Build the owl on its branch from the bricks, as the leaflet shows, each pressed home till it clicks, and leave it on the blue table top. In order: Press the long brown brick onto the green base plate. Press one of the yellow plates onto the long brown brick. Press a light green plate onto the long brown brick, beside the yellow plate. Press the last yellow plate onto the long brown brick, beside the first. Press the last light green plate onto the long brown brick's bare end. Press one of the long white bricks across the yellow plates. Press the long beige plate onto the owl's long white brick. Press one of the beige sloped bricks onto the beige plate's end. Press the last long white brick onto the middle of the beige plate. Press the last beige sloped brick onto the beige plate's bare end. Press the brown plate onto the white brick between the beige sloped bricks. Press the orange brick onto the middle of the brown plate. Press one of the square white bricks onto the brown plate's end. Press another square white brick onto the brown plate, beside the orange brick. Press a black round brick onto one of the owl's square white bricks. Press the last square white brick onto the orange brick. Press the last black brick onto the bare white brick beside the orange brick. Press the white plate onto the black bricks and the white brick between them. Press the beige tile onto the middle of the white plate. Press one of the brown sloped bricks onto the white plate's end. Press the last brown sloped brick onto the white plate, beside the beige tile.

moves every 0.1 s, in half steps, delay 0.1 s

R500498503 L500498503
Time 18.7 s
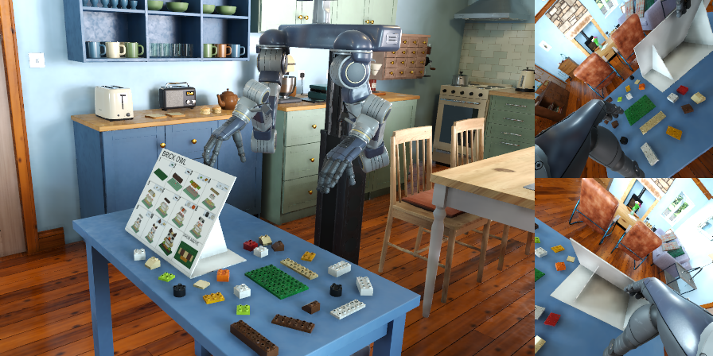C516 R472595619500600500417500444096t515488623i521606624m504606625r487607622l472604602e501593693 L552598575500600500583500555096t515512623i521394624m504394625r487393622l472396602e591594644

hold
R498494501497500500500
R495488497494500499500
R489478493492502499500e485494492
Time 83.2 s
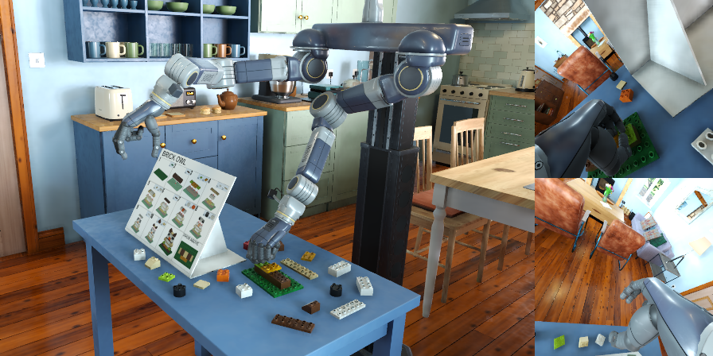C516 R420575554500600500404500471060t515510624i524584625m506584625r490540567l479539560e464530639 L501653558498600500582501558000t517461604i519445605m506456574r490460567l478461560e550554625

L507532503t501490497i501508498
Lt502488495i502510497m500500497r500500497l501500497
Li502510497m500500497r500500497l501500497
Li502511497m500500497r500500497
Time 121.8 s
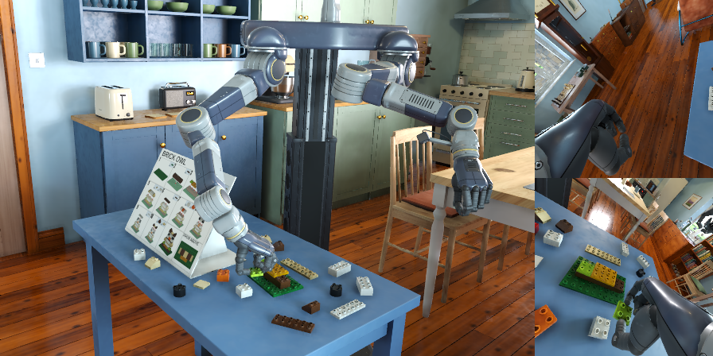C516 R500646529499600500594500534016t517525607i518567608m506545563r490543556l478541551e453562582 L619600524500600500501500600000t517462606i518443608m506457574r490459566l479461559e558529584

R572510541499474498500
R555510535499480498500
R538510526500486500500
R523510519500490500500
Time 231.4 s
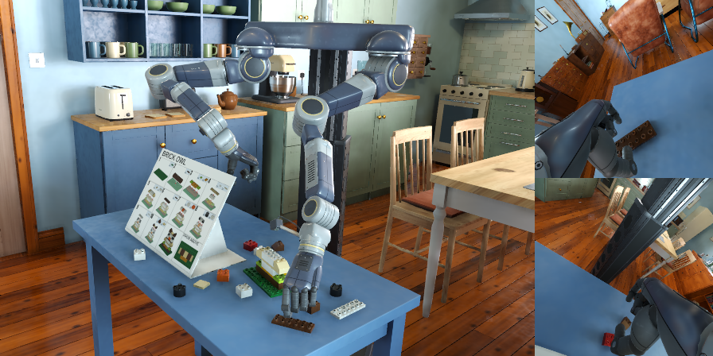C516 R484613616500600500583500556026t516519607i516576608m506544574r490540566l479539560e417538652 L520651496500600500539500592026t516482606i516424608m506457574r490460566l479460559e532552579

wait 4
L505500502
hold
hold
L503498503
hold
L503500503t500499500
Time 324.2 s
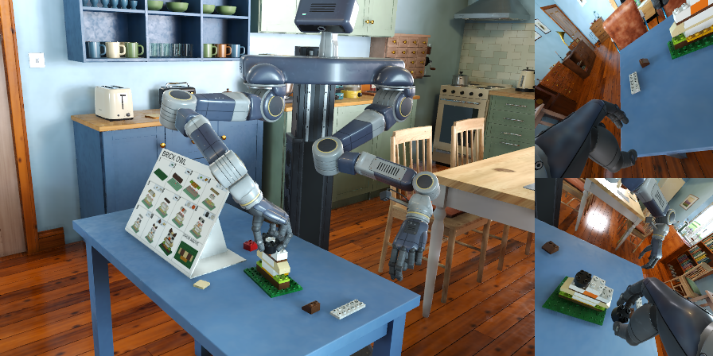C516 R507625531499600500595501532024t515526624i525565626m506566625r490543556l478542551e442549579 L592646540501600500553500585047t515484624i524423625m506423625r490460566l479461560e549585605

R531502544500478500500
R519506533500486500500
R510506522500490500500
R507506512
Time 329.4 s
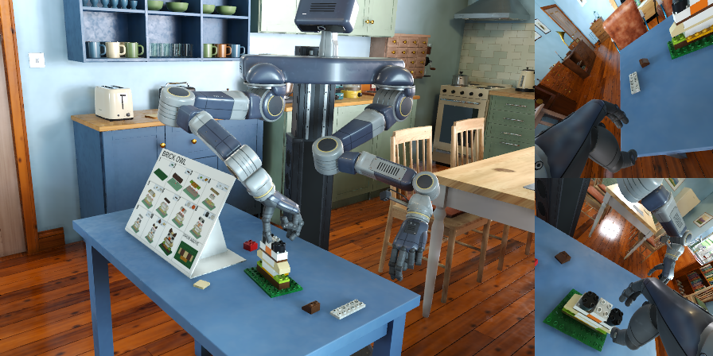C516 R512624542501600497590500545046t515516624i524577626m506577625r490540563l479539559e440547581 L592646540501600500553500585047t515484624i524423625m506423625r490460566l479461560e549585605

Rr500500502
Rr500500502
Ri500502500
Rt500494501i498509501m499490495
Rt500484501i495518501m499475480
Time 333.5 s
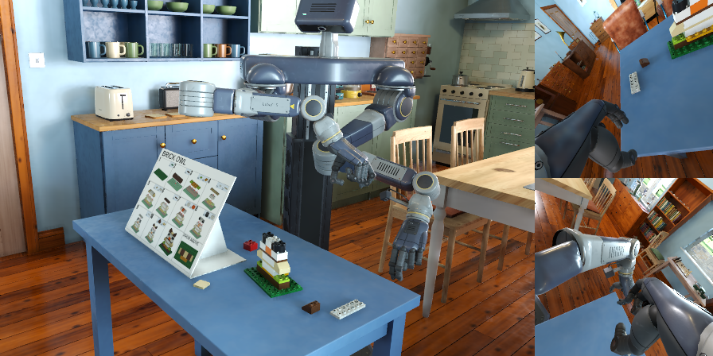C516 R560598560499600499596500470024t517520606i516574608m506543574r490540566l478539560e457541565 L592646540501600500553500585047t515484624i524423625m506423625r490460566l479461560e549585605

R508586439500526500500
R502584436500526500500
R493582432498526501500e510550494
R489580430498526501500e510548497
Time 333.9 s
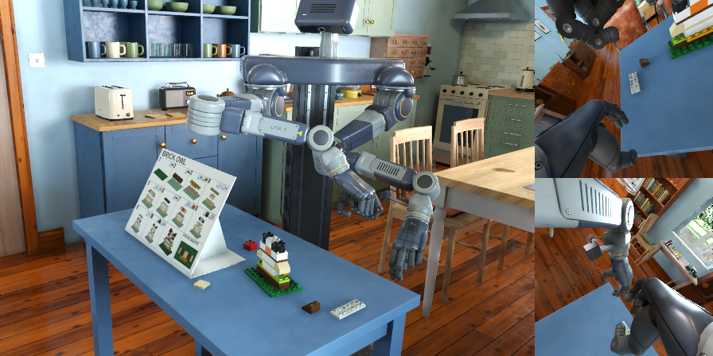C516 R563617547500600500588500453024t517520606i516574608m506543574r490540566l478539560e462551561 L592646540501600500553500585047t515484624i524423625m506423625r490460566l479461560e549585605

R486576429500526500500e509548499
R483574429499524498500
R478572427498524501500
R476570428498524501500
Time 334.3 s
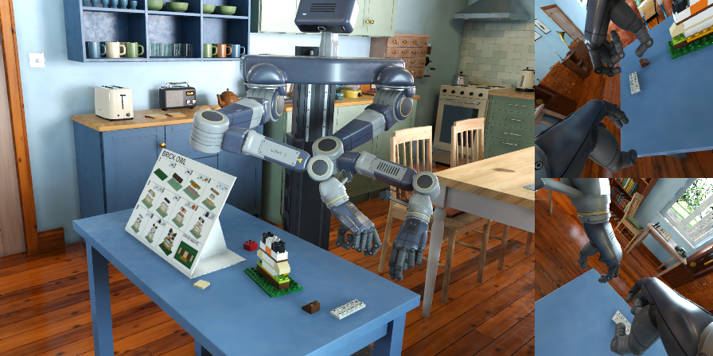C516 R560633531500600500578500438024t517520606i516574608m506543574r490540566l478539560e465561561 L592646540501600500553500585047t515484624i524423625m506423625r490460566l479461560e549585605

R479560436498522501500
R481550448500518500500e514528501
R485536462499514498500e513518499
R490526476497510499500
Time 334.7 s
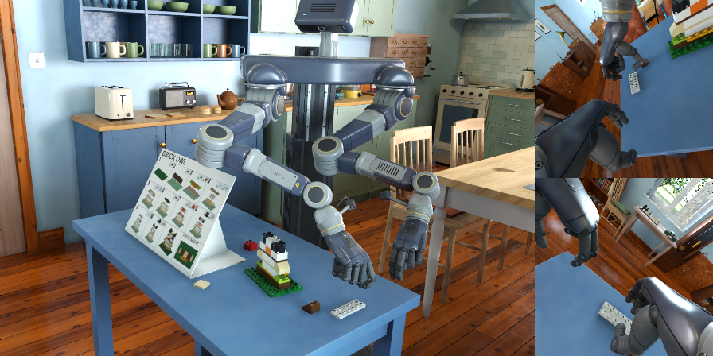C516 R556647517500600501567501426024t517520606i516574608m506543574r490540566l478539560e468570561 L592646540501600500553500585047t515484624i524423625m506423625r490460566l479461560e549585605

R495516487498506501500
R498508497
R500502500500502500500
hold
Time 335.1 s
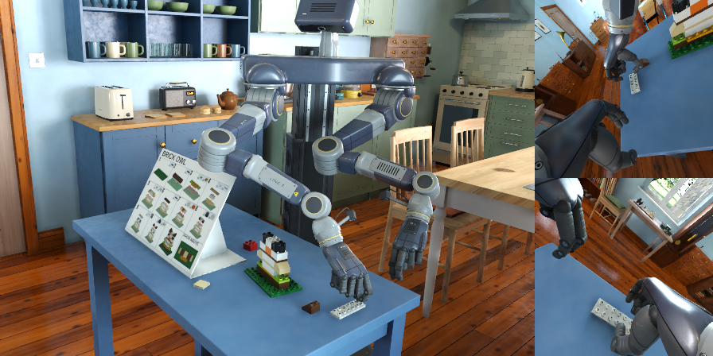C516 R554651513500600500564500423024t517520606i516574608m506543574r490540566l478539560e469572562 L592646540501600500553500585047t515484624i524423625m506423625r490460566l479461560e549585605

hold
hold
hold
R499516503498500501500
R499532503
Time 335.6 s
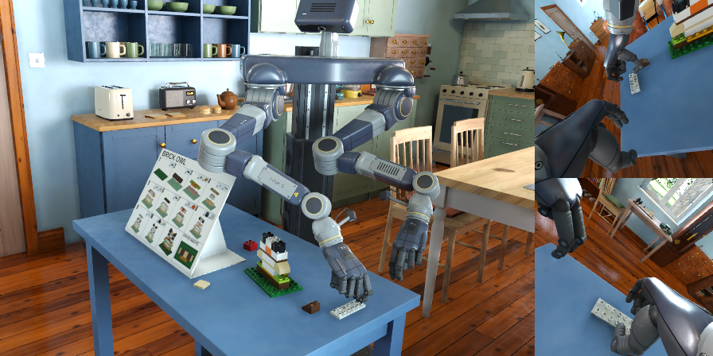C516 R554652513500600500563500422024t517520606i516574608m506543574r490540566l478539560e469573562 L592646540501600500553500585047t515484624i524423625m506423625r490460566l479461560e549585605

R499538503
R501534502
R501526502
R501516502
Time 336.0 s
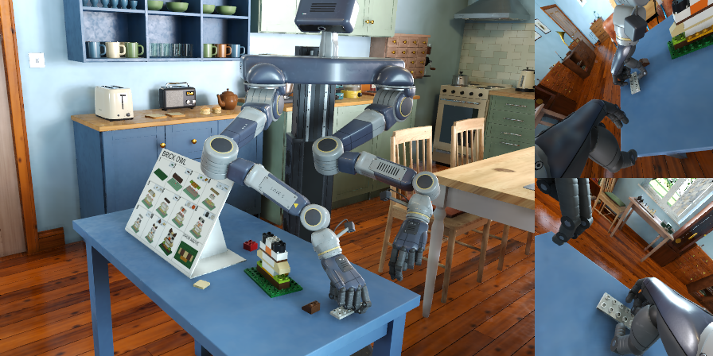C516 R554660513500600500563500422024t517520606i516574608m506543574r490540566l478539560e471578563 L592646540501600500553500585047t515484624i524423625m506423625r490460566l479461560e549585605

R499508503
hold
hold
Rt501507500i501492501
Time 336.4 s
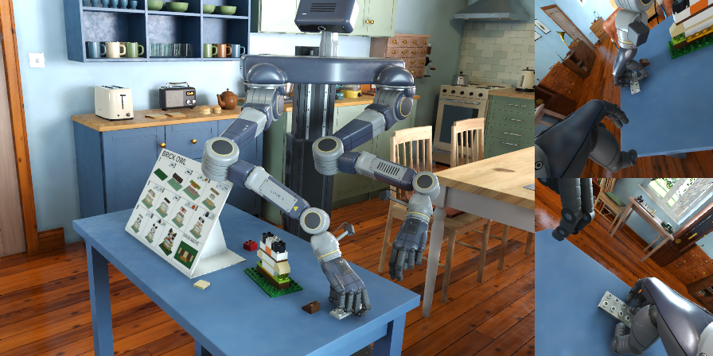C516 R554661513500600499563500422024t517520606i516574607m506543574r490540566l478539560e471579563 L592646540501600500553500585047t515484624i524423625m506423625r490460566l479461560e549585605

Rt501511500i501489501
Rt501511500i502488500
R499504503t500503500i500500499
Rt500500498i501496498m500500499r500500499l501500499
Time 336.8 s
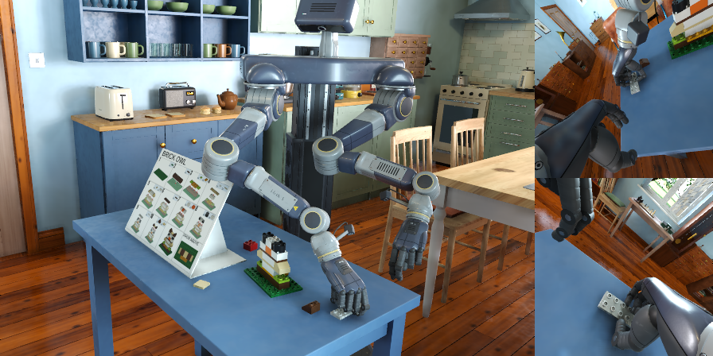C516 R554661513500600499563499422015t517526608i517568609m506543574r490540566l478539560e471579563 L592646540501600500553500585047t515484624i524423625m506423625r490460566l479461560e549585605

Rt500505497i501492496m501500497r500500497l501500497
Rt500507497i502489496
Rm500500497r500500497l501500497
R499492505500498500500t501510497i502488496m500500497r500500497
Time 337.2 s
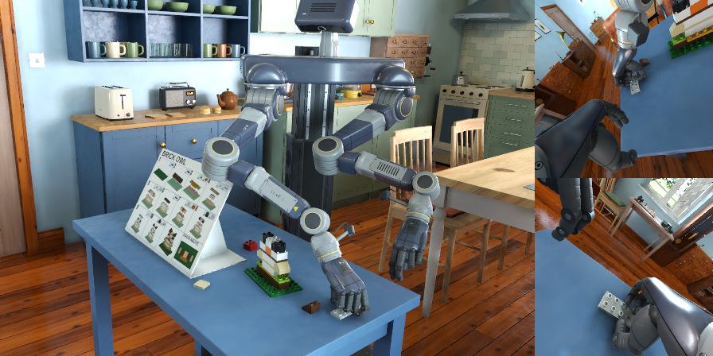C516 R554661513500600500563500422015t517525606i518568607m507543571r490540563l479539557e471579563 L592646540501600500553500585047t515484624i524423625m506423625r490460566l479461560e549585605

R498474504498494501500m500500497r500500497l500500498e492472491
R492454507498486501500m500500497r500500497l500500498e484454489
R486446515500476500500e473442493
R476446523500470500500t500511495m500500497r500501497l500501498e467434496
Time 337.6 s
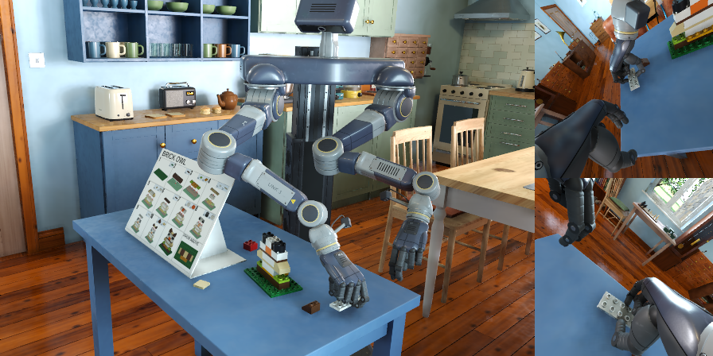C516 R553655514500600499569499428015t518525607i518567608m506544567r490540560l479540554e469574562 L592646540501600500553500585047t515484624i524423625m506423625r490460566l479461560e549585605

R470448527500466500500e464434502
R466450529500464500500
R463452531500464500500m500501498r499501499l500501499
R462454534503464501500
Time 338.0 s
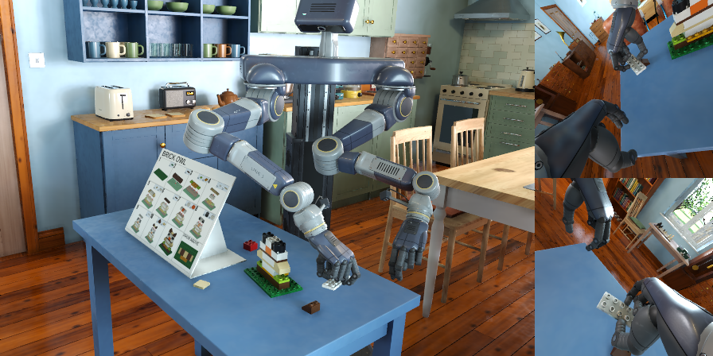C516 R545644519500600498585499448015t518525607i518567608m506544565r490541557l479541552e461560563 L592646540501600500553500585047t515484624i524423625m506423625r490460566l479461560e549585605

R463454536503464501500
R461456537500464500500m500501499r500501499l500501499
R459458536500464500500
R459460536503464501500
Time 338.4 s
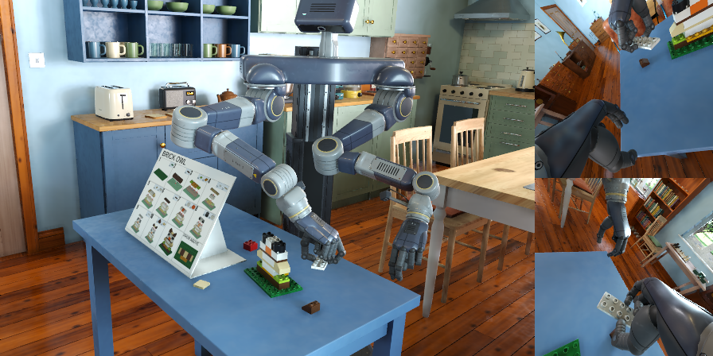C516 R536634526500600498596500472016t518525607i518567608m506545563r490542556l478542551e450559571 L592646540501600500553500585047t515484624i524423625m506423625r490460566l479461560e549585605

R459462536503464501500
R458462539501466502500e473498530
R456464540501466502500e478490525
R455468538503464501500e479492524
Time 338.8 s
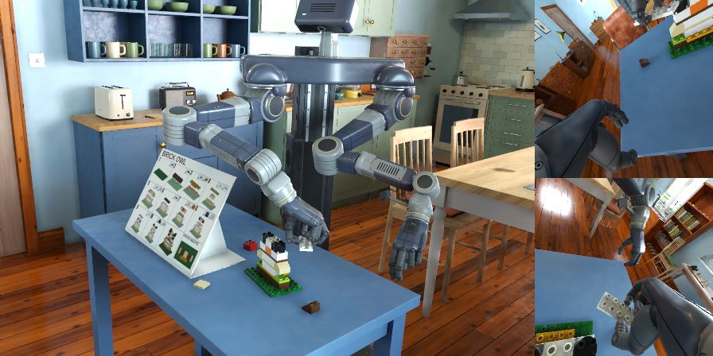C516 R527626534500600499600500498016t518525607i518567608m506545562r490542556l478542551e443560579 L592646540501600500553500585047t515484624i524423625m506423625r490460566l479461560e549585605

R453470539502464499500e480494526
R452476540501464502500
R451482543501464502500
R456494540501468502500
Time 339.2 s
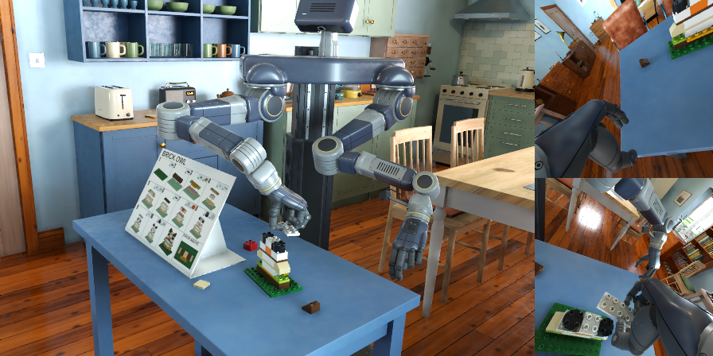C516 R516620543500600499597500526016t518525607i518567608m506545562r490542556l478542551e438558585 L592646540501600500553500585047t515484624i524423625m506423625r490460566l479461560e549585605

R463508531501472502500
R475518521501478502500
R488520512501484502500
R497518506501490502500
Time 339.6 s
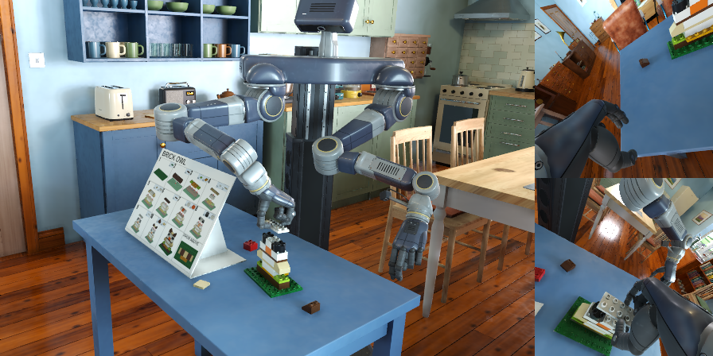C516 R509623548500600499590500544016t518525607i518567608m506545562r490542556l478542551e435560589 L592646540501600500553500585047t515484624i524423625m506423625r490460566l479461560e549585605

R499510503501494502500e503500494
R501504502e503496494
hold
hold
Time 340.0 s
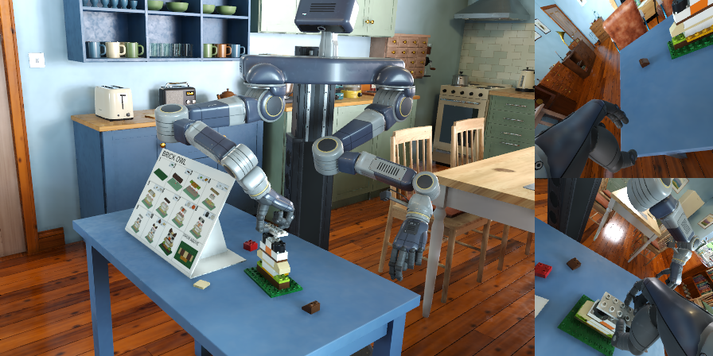C516 R509625549499600500588501547016t518525607i518567608m506545562r490542556l478542551e436560588 L592646540501600500553500585047t515484624i524423625m506423625r490460566l479461560e549585605

hold
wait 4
R503502501508500502500
R503508498516500504500
R503516498
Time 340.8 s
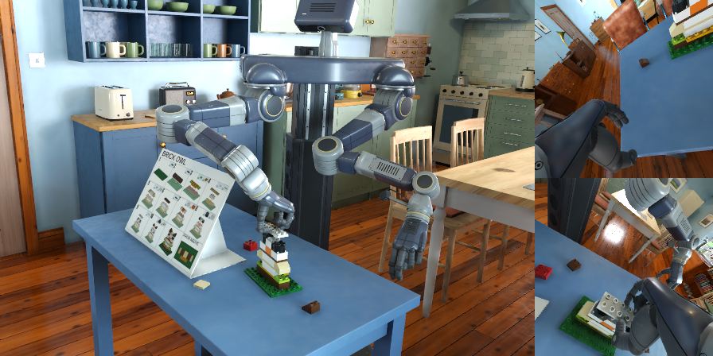C516 R509625548498600504588500547016t518525607i518567608m506545562r490542556l478542551e437560587 L592646540501600500553500585047t515484624i524423625m506423625r490460566l479461560e549585605

R503520501
R500514504
R500508504
R502506503
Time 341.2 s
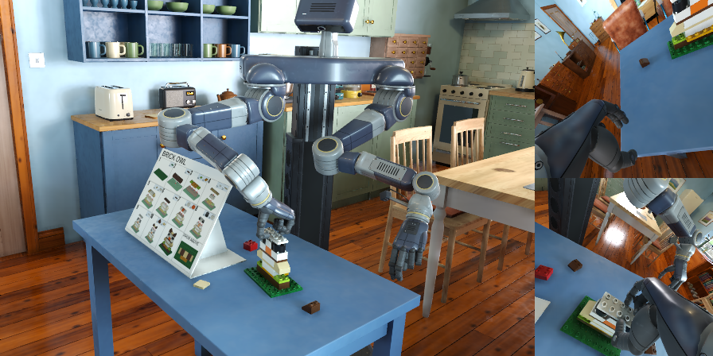C516 R509629548498600507588499547016t518525607i518567608m506545562r490542556l478542551e439563585 L592646540501600500553500585047t515484624i524423625m506423625r490460566l479461560e549585605

R503506501
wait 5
Rt500505498i501494498
Rt499500500i500499500
R501500502t500498500i500501500
Rt500497500i500503500
R502498503t500496501i500504500
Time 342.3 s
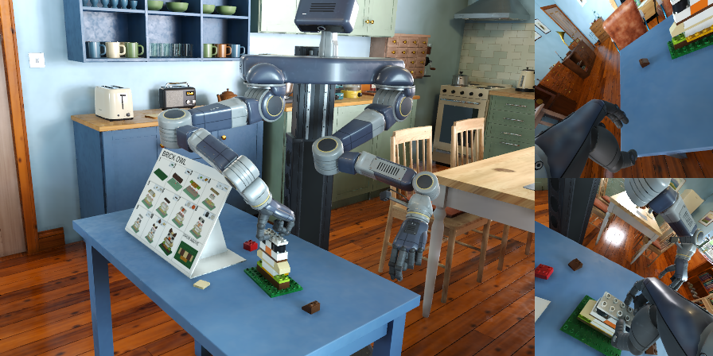C516 R509630548498600507588499547017t518524607i518568608m506545562r490542556l478542551e439563585 L592646540501600500553500585047t515484624i524423625m506423625r490460566l479461560e549585605

R502494503499500498500t499497500
R501482502491500496500t499499500i499503500m500499504r500498502l500499501e490488511
R501474502485500495500t499500499m500499506r500498506l501498505
R499480503m500500506r500499506l500499503
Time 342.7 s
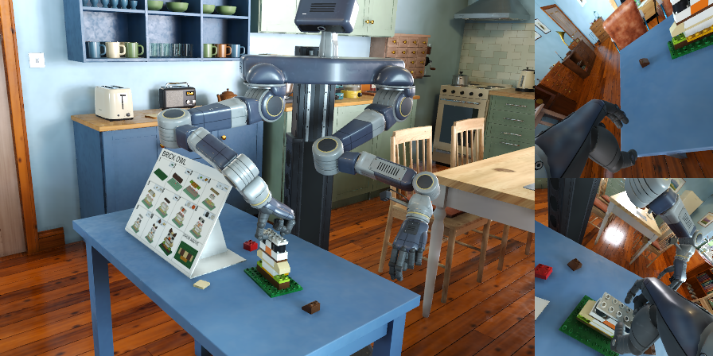C516 R509628548499600504588499547023t517521607i517572608m506545563r490542556l478542551e438562586 L592646540501600500553500585047t515484624i524423625m506423625r490460566l479461560e549585605

R501492502497500499500i500500499m500500506l501499505
Rm500499505r500500502
Rm500499504r500500502l501499503
R502500503r500500502l500499502
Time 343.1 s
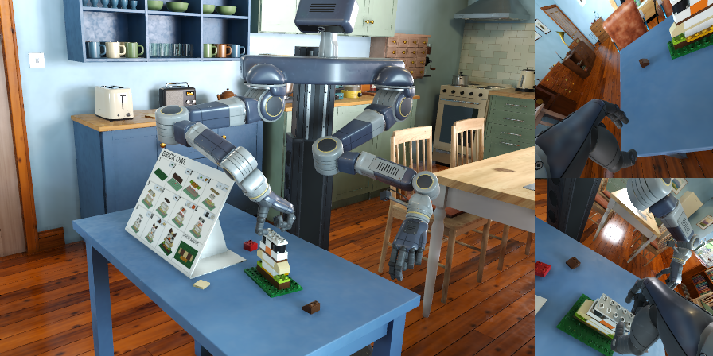C516 R509626548500600500588500547023t517521606i517573607m506544572r490540563l479540557e437561588 L592646540501600500553500585047t515484624i524423625m506423625r490460566l479461560e549585605

Rr500500502
R500498504500488500500t500505500i500495500m500500501r500500502l500500501
R501498502500466500500
R503500501498440501500i500495500e537492445
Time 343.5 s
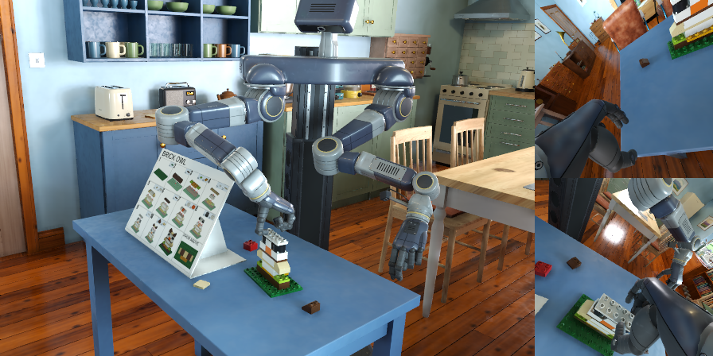C516 R509626548501600500586500550021t517522606i517571607m506543574r490540565l478539559e437561587 L592646540501600500553500585047t515484624i524423625m506423625r490460566l479461560e549585605

R503500501498416501500i501495500
R501498502500402500500t501501500i501495500e565486425
R502498503500398500500t501502500i501495500
R501498502498398501500t500503500i500495500e565482441
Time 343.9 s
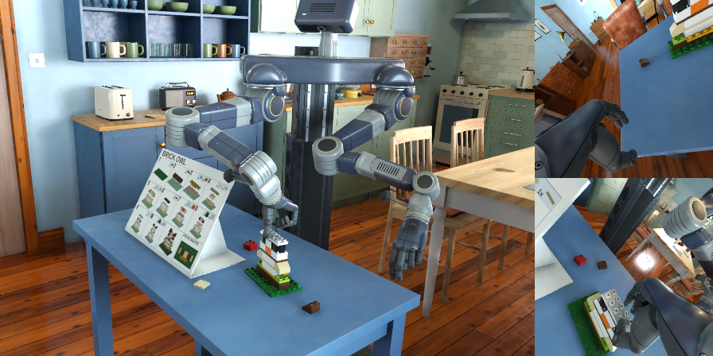C516 R509626548501600500544500590013t517526606i518565607m506543574r490540566l479539559e447560574 L592646540501600500553500585047t515484624i524423625m506423625r490460566l479461560e549585605

R501498502499400503500t500504500i500495500
R502498503499410503500t500504500i500495500e556466458
R502498503498430501500t500504500e543458470
R502502503500456500500t500504500
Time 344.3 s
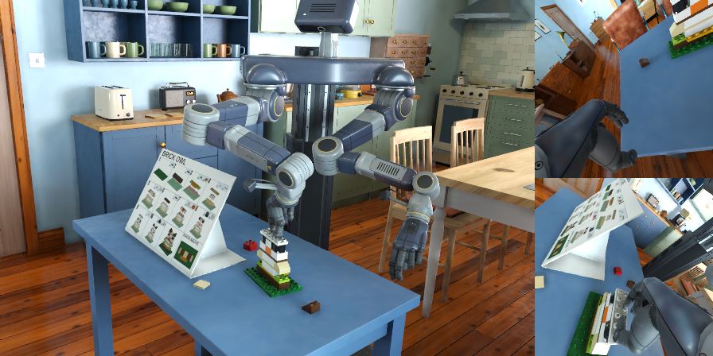C516 R509626548501600500472500596006t517530607i518558608m506543574r490540566l479539559e460554563 L592646540501600500553500585047t515484624i524423625m506423625r490460566l479461560e549585605

R502510508500480500500t500504500i500499500
R503518510t500504500e507506496
R502522503t500504500e505504497
R501528502t501501499i501497499m500500499
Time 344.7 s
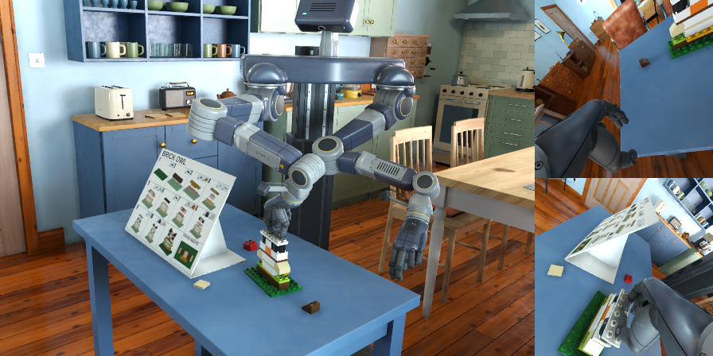C516 R509628549501600500452500588000t517536605i519556607m506543574r490540566l479539559e463552561 L592646540501600500553500585047t515484624i524423625m506423625r490460566l479461560e549585605

R500534500t502508496i502491496m500500497r500500497l500500498
R497536499t502514493i503485493l501500497
R498536497t502514493i502486493m500500497r500500497
R500536496t502512495i502488495m500500497r500500497l501501498
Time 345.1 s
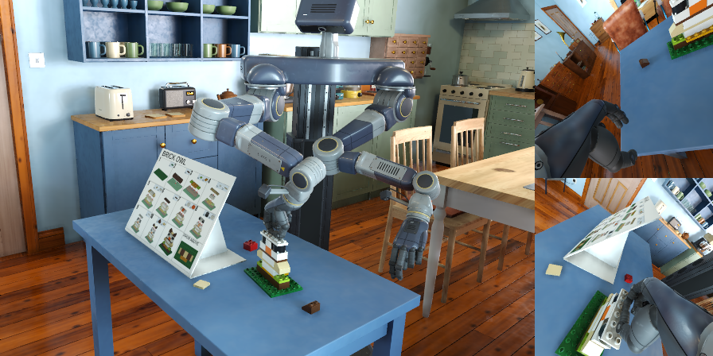C516 R509629550500600500452500588000t518540602i520552603m506543572r490540564l479539558e464553561 L592646540500600499553500585047t515484624i524423625m506423625r490460566l479461560e549585605

Rt502511495i502489496m500500497r500500497l501500498
Rt502510496m500500497r500500497l500500498
Ri502490497m500500497r500500497l500500498
Rt502509497m500500497l500500498
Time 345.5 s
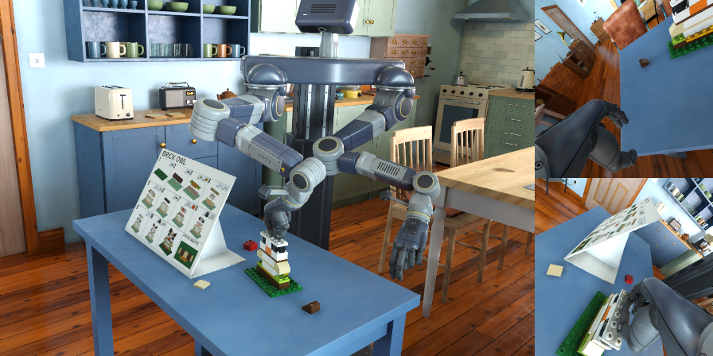C516 R509629550499600501452499587000t517541602i520552603m507544568r490540560l479540555e464553560 L592646540501600500553500585047t515484624i524423625m506423625r490460566l479461560e549585605

R502536496t502508497i502491498m500500497r500501498l500501498
R502540496m500500497r500501498l500501498
Rm500501498
R502540496
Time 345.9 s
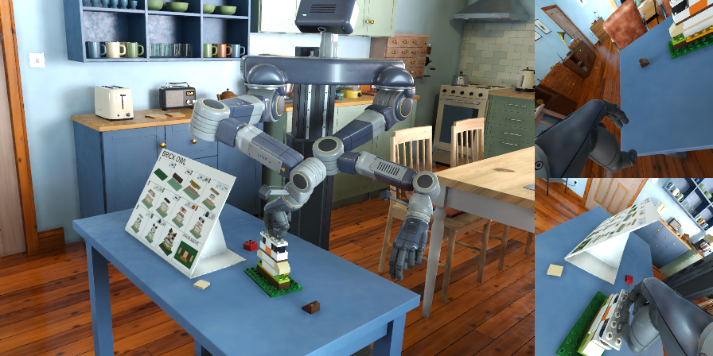C516 R509630550499600501451499587000t517540601i520552602m507544564r490541557l479541552e464553560 L592646540501600499553500585047t515484624i524423625m506423625r490460566l479461560e549585605

R502532496t502508498m500501499r499501499l500501499
R502518496
R502502496
R502486496r500502500
R502480499t501507497i501494498
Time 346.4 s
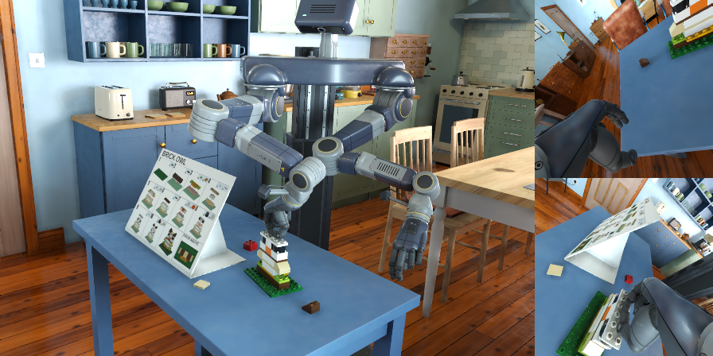C516 R509629550500600501452500588000t517540603i520551604m507545563r490542556l478542551e464553561 L592646540501600500553500585047t515484624i524423625m506423625r490460566l479461560e549585605

Rt500498503i499506503m500499512r500498510l501497509e498488501
R501494506t500498502
hold
Rr500500502
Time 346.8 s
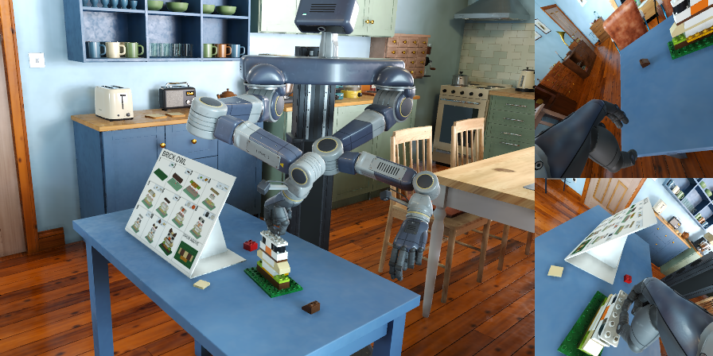C516 R509626549501600500453501588000t517539606i519555607m507543572r490540564l479539558e463551561 L592645540501600500553500585047t515484624i524423625m506423625r490460566l479461560e549585605

hold
R501494502t500494501i499505500
R497478502500506500500t499486501i498514499
R486472499500514500500t499483500i498516499
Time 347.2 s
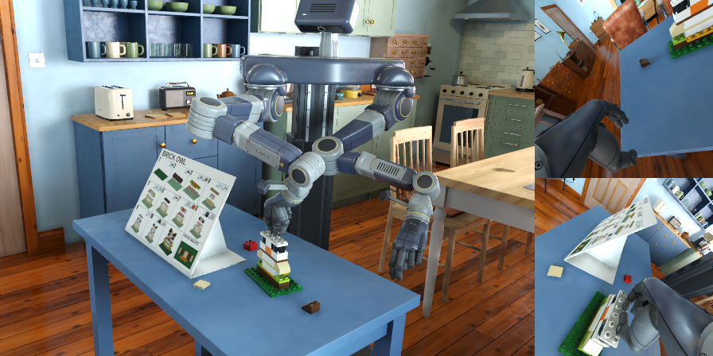C516 R509626549501600500453500588000t517537606i518558608m507544574r490540566l479539560e463551561 L592646540501600500553500585047t515484624i524423625m506423625r490460566l479461560e549585605

R465486495500522500500t500488501i499511500
R446506490500530500500t500494500e460502526 L501498502
R437522488500534500500e459506529
R436530489498536501500
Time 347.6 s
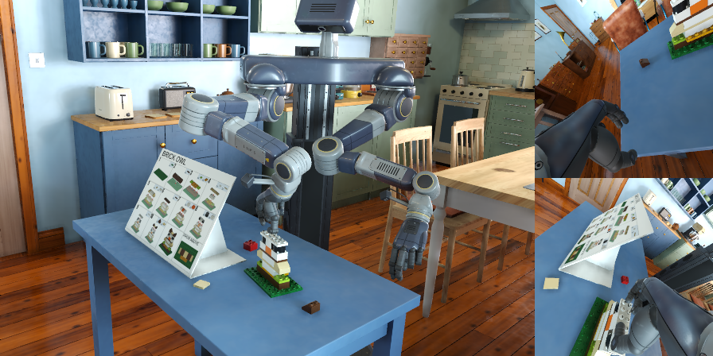C516 R502623548501600500468500595023t517520607i517573608m507544574r490540566l479539560e456550565 L592646540501600500553500585047t515484624i524423625m506423625r490460566l479461560e549585605

R438534490498536501500
R441536491501536502500
R443540490501536502500e476522526
R443540490500536500500e479522524
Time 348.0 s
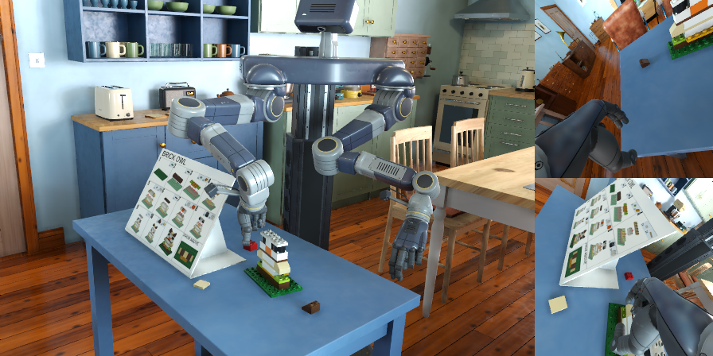C516 R488631545500600500495500600024t517520607i517574608m507544574r490540566l479539560e448554572 L592645540501600500553500585047t515484624i524423625m506423625r490460566l479461560e549585605

R443540490500536500500e483526522
R443542490498536501500e487526517
R444542491498536501500
R447540492498534501500
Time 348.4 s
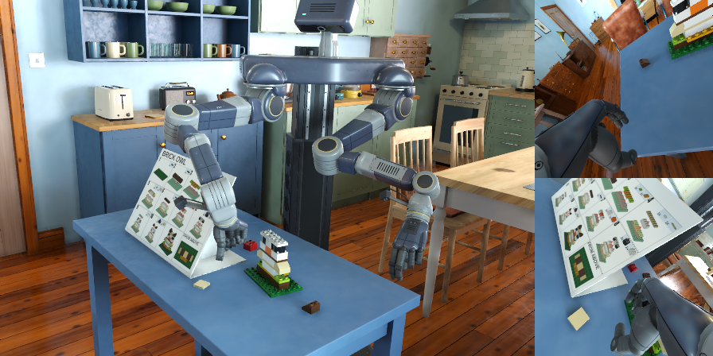C516 R475640542500600500523500597024t517520607i517574608m507544574r490540566l479539560e444559577 L592646540501600500553500585047t515484624i524423625m506423625r490460566l479461560e549585605

R454538492500530500500
R464530494500524500500
R475522496498518501500
R486516499498512501500
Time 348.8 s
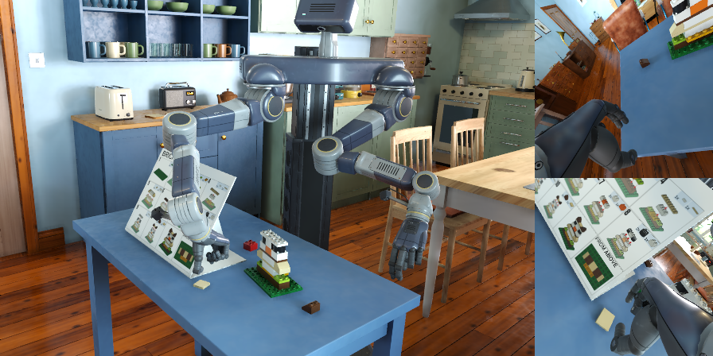C516 R464649540501600500544499590024t517520607i517574608m507544574r490540566l479539560e442565580 L592645540501600500553500585047t515484624i524423625m506423625r490460566l479461560e549585605

R493508500500508500500
R498504501
hold
hold
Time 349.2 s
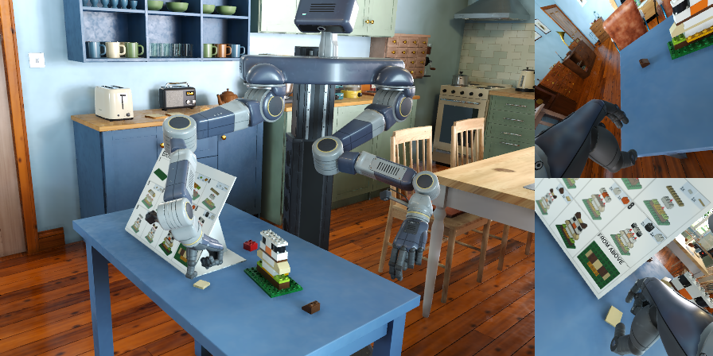C516 R462652539501600500550499586024t517520607i517574608m507544574r490540566l479539560e443568581 L592646540501600500553500585047t515484624i524423625m506423625r490460566l479461560e549585605

R501498502
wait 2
R503514501499500503500
R503530501e513512487
R504536502
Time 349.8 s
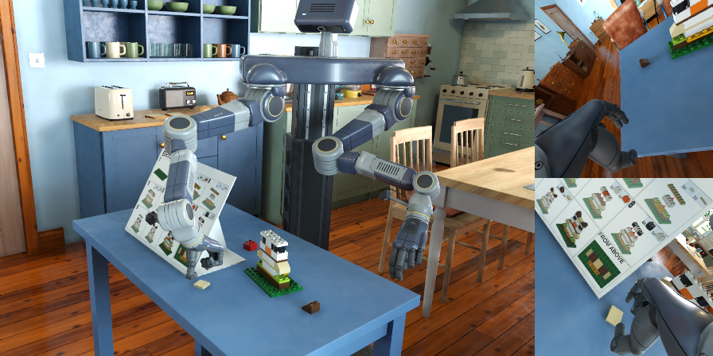C516 R462653539500600500550500587024t517520607i517574608m507544574r490540566l479539560e443568581 L592646540501600500553500585047t515484624i524423625m506423625r490460566l479461560e549585605

R503534501
R504526502
R501514502
R501506502
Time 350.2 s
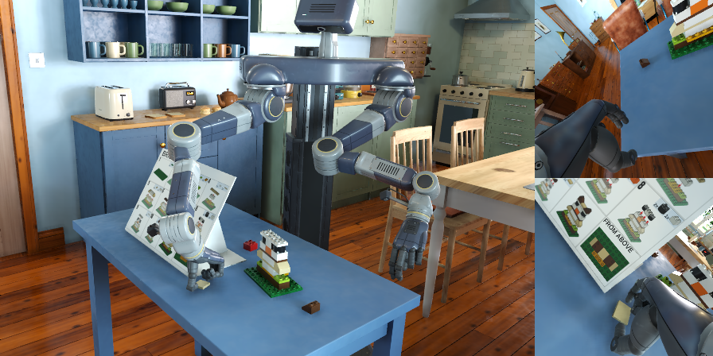C516 R462660539499600500550500587024t517520607i517574608m507544574r490540566l479539560e446572579 L592646540501600500553500585047t515484624i524423625m506423625r490460566l479461560e549585605

R501504502
hold
hold
Rt501509500i501492501
Rt501512500i501489501
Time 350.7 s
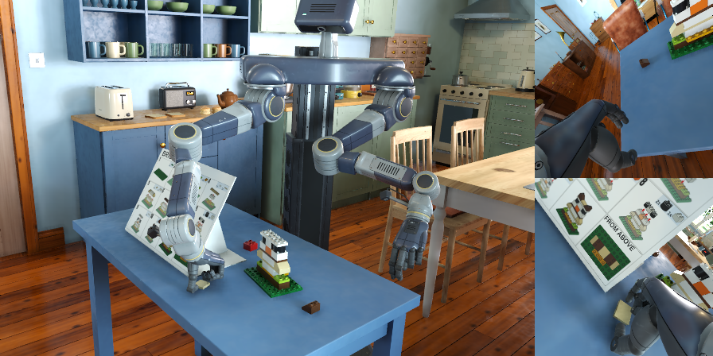C516 R462661539500600500550500587024t517520607i517574607m507544574r490540566l479539560e446573579 L592646540501600500553500585047t515484624i524423625m506423625r490460566l479461560e549585605

Rt501511500i501489501
Rt500502500i500499500
Rt500502497i501495497m500500498r500500498l500501498
Rt500506496i501492496m500500497r500500497l501500497
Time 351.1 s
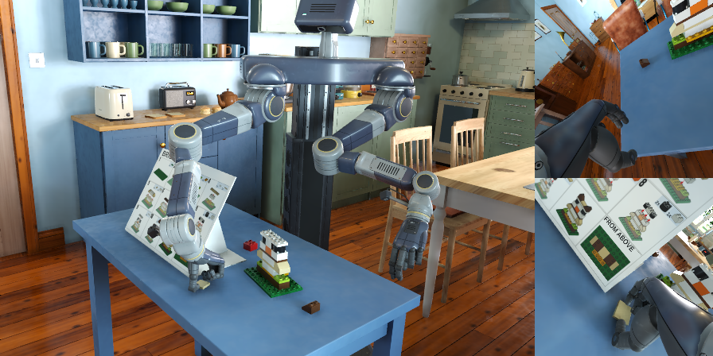C516 R462661539499600500550500587015t517525608i517568608m507544574r490540566l479539560e446573579 L592646540501600500553500585047t515484624i524423625m506423625r490460566l479461560e549585605

R501490502498502501500t500508497i501490496m500500497r500500497l501500497
R502466503498504501500t501510497i502488496m500500497r500500497l501500497
R509442504500510500500m500500497r500500497e480466509
R520426507500516500500t501511496m500500497r500500497l500500498
